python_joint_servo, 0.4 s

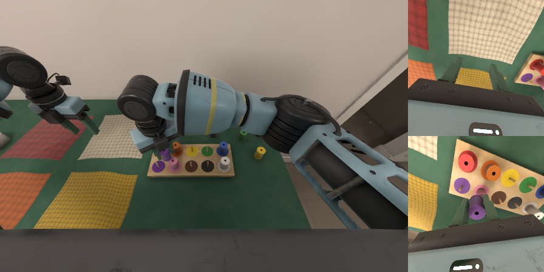R joints 111 -7 -82 83 81 -98 57, 425 126 101, 0 0 -100, 54 -84 0, 30. L joints 113 67 -78 102 89 -97 33, 495 401 131, 0 0 -100, -3 -100 0, 59. Torso joints 383. Base. Head 0 52. Camera 198 0 478, 62 0 -79, 0 -100 0
right.servo_j([1.931, -0.129, -1.432, 1.450, 1.411, -1.705, 0.994])
right.gripper.move(0.030)
left.servo_j([1.965, 1.168, -1.359, 1.773, 1.548, -1.692, 0.571])
left.gripper.move(0.059)
torso.move(0.383)
base.move(0.000, 0.000, 0.000)
head.move(0.001, 0.906)

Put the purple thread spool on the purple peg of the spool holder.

right.servo_j([1.933, -0.253, -1.438, 1.306, 1.389, -1.689, 0.958])
right.gripper.move(0.028)
left.servo_j([1.965, 1.167, -1.359, 1.773, 1.547, -1.693, 0.572])
